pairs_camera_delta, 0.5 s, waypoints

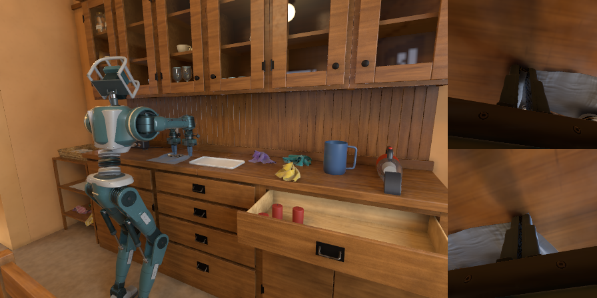R -257 42 1864, 3 98 20, 83 9 -55, 2. L -392 31 1942, 4 98 20, 83 8 -56, 11. Base. Camera 599, -3 -98 -20

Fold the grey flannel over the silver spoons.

R: position x=-2 y=-9 z=-6 rotation rx=+1.5 ry=+0.1 rz=-0.9 grip=+1 | L: position x=-3 y=-7 z=-4 rotation rx=+1.4 ry=+0.2 rz=-0.9 grip=-3 | base forward=+0 left=+0 turn_left=+0.0
